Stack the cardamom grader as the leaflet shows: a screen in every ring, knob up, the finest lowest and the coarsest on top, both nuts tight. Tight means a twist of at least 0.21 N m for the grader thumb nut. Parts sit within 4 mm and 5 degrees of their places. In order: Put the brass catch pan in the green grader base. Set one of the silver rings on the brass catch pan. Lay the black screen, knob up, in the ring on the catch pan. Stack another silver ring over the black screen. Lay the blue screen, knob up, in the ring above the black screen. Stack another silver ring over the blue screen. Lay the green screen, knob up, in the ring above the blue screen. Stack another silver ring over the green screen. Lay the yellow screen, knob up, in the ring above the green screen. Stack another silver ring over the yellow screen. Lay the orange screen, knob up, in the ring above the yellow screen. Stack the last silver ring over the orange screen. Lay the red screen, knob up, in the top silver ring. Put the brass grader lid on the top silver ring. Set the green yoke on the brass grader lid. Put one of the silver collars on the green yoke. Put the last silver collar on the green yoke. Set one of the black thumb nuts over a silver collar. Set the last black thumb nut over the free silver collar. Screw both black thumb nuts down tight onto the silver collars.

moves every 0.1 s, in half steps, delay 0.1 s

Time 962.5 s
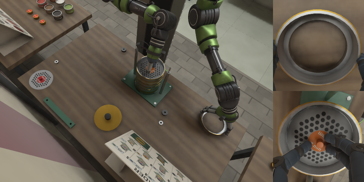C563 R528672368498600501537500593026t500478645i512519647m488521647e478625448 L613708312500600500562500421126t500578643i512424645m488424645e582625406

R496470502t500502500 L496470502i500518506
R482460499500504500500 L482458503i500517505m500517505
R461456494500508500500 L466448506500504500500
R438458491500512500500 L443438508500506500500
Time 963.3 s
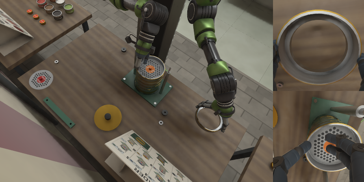C563 R514662365499600501545499589025t500478645i512520647m488521647e476625450 L600692314500600500558500419126t500579643i512425646m488425646e581625413

R368508496498522501500 L381422521500514500500
R362518501498524501500 L377422522501514502500
R359524504498526501500 L374422524501516502500i500515505m500515505
R356530507499528503500 L371426527501516502500
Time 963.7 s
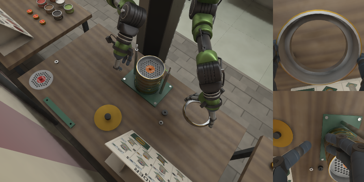C563 R492663364500600501556499583025t500478645i512520647m488521647e475624457 L580680316501600500551499414126t500579643i512425646m488425646e583624417

R357534509499528503500 L370428532501518502500
R356540512499528503500 L370430536501518502500
R357542511499528503500 L372434540501518502500
R358544513499528503500 L372438546501516502500
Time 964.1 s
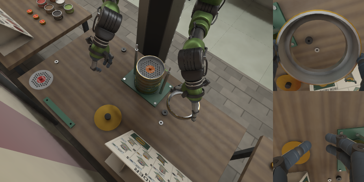C563 R469669365500600501569499573025t500478645i512520647m488521647e478624463 L559668321501600500543499410126t500578643i512425646m488424646e586625416

R358546513499528503500 L375442554501516502500
R359548515498528501500 L380446560501516502500
R359548515499530503500 L389452567501516502500
R359548515499530503500 L402462577501516502500
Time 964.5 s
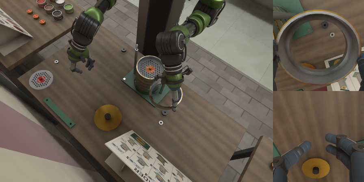C563 R445676367500600501579499561025t500478645i512520647m488521647e483624461 L539659330500600499534499406126t500578643i512425646m488424646e586625411

R359550515499528503500 L416470584501516502500
R359550515499526503500 L435480594503516501500
R362550516499526503500 L452490600502516499500
R362550516499526503500 L474500604502514499500
